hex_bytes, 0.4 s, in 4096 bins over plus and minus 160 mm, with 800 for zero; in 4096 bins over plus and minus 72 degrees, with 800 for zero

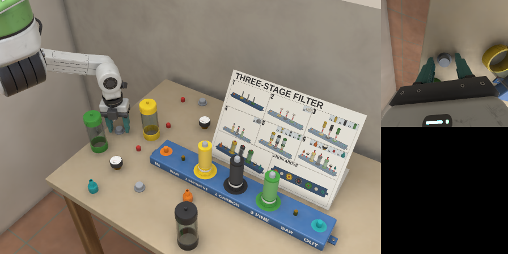R -291 984 1078, 0 100 0, 100 0 -8, 50. Base. Camera 1002, -2 68 74, 100 3 0

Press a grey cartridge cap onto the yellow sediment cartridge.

800800800800800800DBC800800800
